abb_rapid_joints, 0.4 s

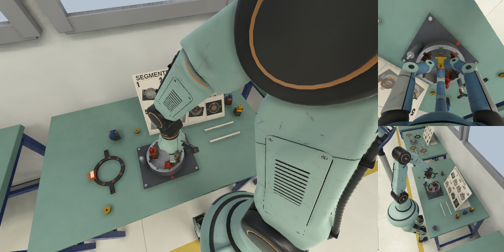R joints -27 12 133 -3 33 -71, 299 157 126, -3 -1 -100, -19 98 0, 9, tips 0 -14 146, 11 7 146, -8 4 145. Torso joints 317. Base. Camera 36 187 698, 53 -18 -83, -32 -95 0
MoveAbsJ [-27.4,12.3,132.9,-3.5,32.6,-70.6], vmax, fine, tool0;
g_MoveTo 8.6;
Set_thumb [0.0,-14.3,146.2];
Set_index [11.4,7.1,146.2];
Set_middle [-8.1,4.3,145.4];
Set_torso [317.2];
Set_base [0.0,0.0,0.0];

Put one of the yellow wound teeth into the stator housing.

MoveAbsJ [-27.5,13.2,133.2,-3.6,31.3,-70.5], vmax, fine, tool0;
g_MoveTo 0.0;
Set_thumb [-1.0,-0.3,139.1];
Set_index [-2.8,-8.2,135.2];
Set_middle [1.0,-0.6,140.2];
Set_base [0.1,0.1,0.0];
